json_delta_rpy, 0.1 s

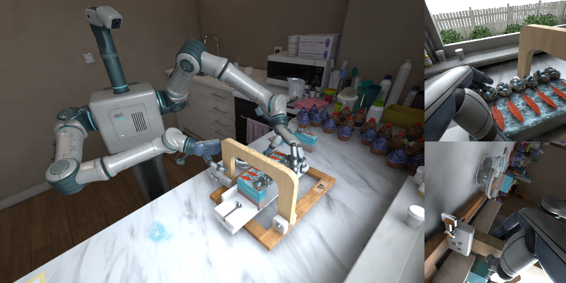R 483 270 999, 89 26 -37, -27 96 1, 21, tips 11 30 121, 24 65 123, 5 66 124, -13 66 120, -30 67 108. L 570 421 1011, 24 -51 -83, -96 -27 -11, 93, tips 15 12 120, 21 -107 117, 4 -98 123, -13 -113 114, -29 -107 94. Camera 980 40 1453, -79 29 -53, 40 91 -9

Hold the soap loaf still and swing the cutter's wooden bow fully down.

{"right": {"position": {"x": -7.5, "y": -2.3, "z": 3.2}, "grip": 0.68, "thumb": {"thumb_x": 0.5, "thumb_y": -9.5, "thumb_z": 0.9}, "index": {"index_x": -2.1, "index_y": 12.7, "index_z": -0.7}, "middle": {"middle_x": 0.3, "middle_y": 14.4, "middle_z": 0.0}, "ring": {"ring_x": 0.1, "ring_y": 9.6, "ring_z": 0.8}, "little": {"little_x": -0.4, "little_y": 8.0, "little_z": -3.0}}, "left": {"position": {"x": -1.8, "y": 2.9, "z": 5.8}, "thumb": {"thumb_x": -1.0, "thumb_y": 5.1, "thumb_z": -3.9}, "index": {"index_x": 0.0, "index_y": -2.6, "index_z": -3.1}, "middle": {"middle_x": 0.0, "middle_y": -2.7, "middle_z": -3.9}, "ring": {"ring_x": 1.0, "ring_y": 4.1, "ring_z": 2.6}, "little": {"little_x": 1.0, "little_y": 0.9, "little_z": 0.4}}}
